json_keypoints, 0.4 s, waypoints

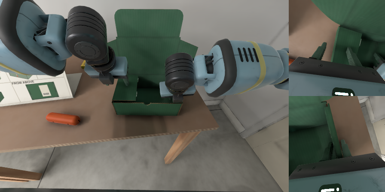R 518 -129 24, 39 -22 -89, -5 -97 22, 27. L 522 109 103, 40 -2 -92, -1 -100 1, 65. Base. Camera 215 1 370, 66 1 -75, 1 -100 0
{"right": {"points": [471.9, -102.2, 131.3, 519.6, -105.8, 18.7, 517.2, -151.8, 29.1]}, "left": {"points": [473.4, 111.1, 212.6, 521.1, 66.6, 103.2, 522.4, 151.7, 102.3]}, "base": [0.0, 0.0, 0.000]}

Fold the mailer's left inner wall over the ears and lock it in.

{"right": {"points": [472.8, -101.5, 125.1, 521.7, -106.0, 13.2, 519.2, -151.3, 23.6]}, "left": {"points": [476.0, 93.9, 191.5, 524.2, 49.9, 82.1, 524.8, 135.0, 81.2]}, "base": [-0.1, 0.2, 0.000]}
